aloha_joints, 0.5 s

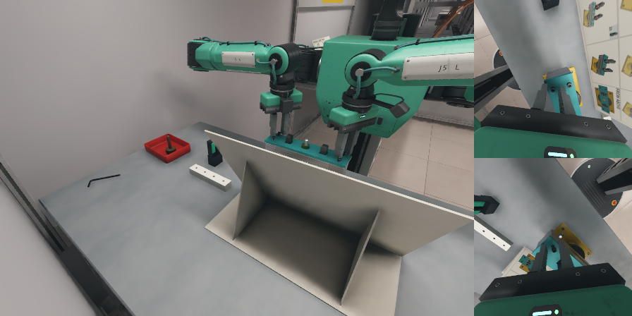R joints 101 47 -87 130 103 -94 -150, 416 -165 154, -1 0 -100, -81 59 0, 24. L joints 113 24 -99 121 108 -80 155, 418 31 152, 0 0 -100, 88 -47 0, 24. Torso joints 569. Base. Camera 992 121 474, -66 -51 -55, -60 80 -2
[1.967, 0.426, -1.734, 2.111, 1.883, -1.395, 2.714, 0.22, 1.758, 0.818, -1.511, 2.267, 1.798, -1.642, -2.623, 0.22, 0.569, 0.000, 0.000, 0.000]

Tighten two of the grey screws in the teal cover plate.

[1.966, 0.426, -1.735, 2.112, 1.882, -1.394, 2.716, 0.00, 1.741, 0.819, -1.502, 2.267, 1.788, -1.647, -2.623, 0.00, 0.570, 0.000, 0.000, 0.000]
